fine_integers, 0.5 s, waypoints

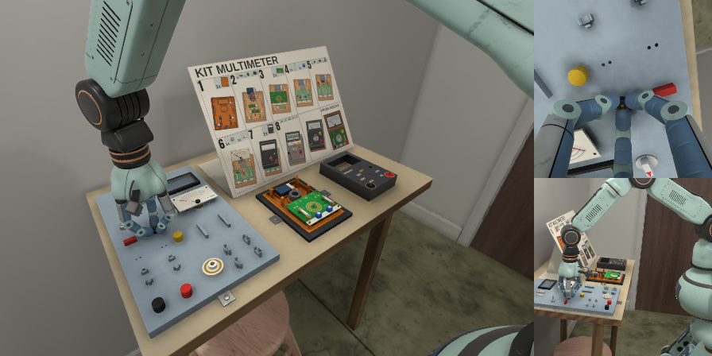R 503 252 16, 0 0 -100, 68 74 0, 8, tips 0 -13 146, 10 5 146, -10 6 146. Camera 33 255 399, 73 -40 -55, -49 -87 -1
50298,25164,1556,-11428,-29252,-3,786,0,-1290,14623,1016,541,14632,-974,589,14620

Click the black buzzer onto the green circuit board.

49434,22235,3487,-11428,-29253,-3,0,0,-551,14266,-126,-46,13960,74,-75,13993
